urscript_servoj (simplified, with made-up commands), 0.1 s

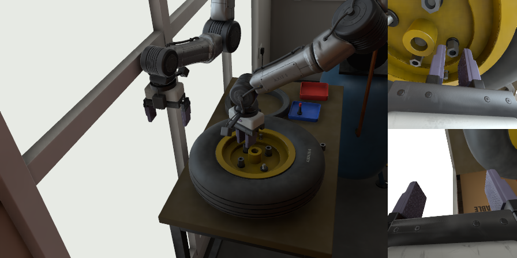R joints 6 1 13 101 -1 -106 -13, 420 -315 252, 0 0 -100, 0 100 0, 94. L joints 51 -9 -121 65 60 -57 -115, 321 -118 129, 0 0 -100, -50 -87 0, 23. Torso joints 656. Camera 1198 94 837, -74 -32 -59, -33 94 -10
right: servoj([0.0963, 0.0091, 0.2183, 1.7558, -0.0123, -1.8522, -0.2214])
right: rq_move(0)
left: servoj([0.8970, -0.1642, -2.1173, 1.1339, 1.0421, -0.9867, -2.0157])
left: rq_move(192)
set_torso([0.656])

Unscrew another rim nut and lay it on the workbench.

right: servoj([0.0967, 0.0091, 0.2182, 1.7577, -0.0122, -1.8543, -0.2213])
left: servoj([0.8525, -0.1697, -2.0914, 1.0712, 1.0195, -0.9805, -2.0621])
